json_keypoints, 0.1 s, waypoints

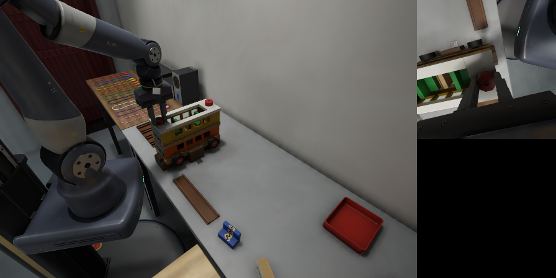R 256 198 211, 0 0 -100, -87 -50 0, 31. Base. Camera 337 -426 594, 12 78 -62, 99 -16 -2
{"arm": {"points": [255.9, 198.5, 331.2, 278.1, 211.1, 211.2, 234.3, 185.8, 211.1]}, "base": [0.0, 0.0, 0.000]}

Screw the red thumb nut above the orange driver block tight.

{"arm": {"points": [255.9, 198.6, 331.2, 276.4, 203.4, 211.3, 235.9, 193.4, 211.2]}, "base": [0.1, 0.0, -0.001]}
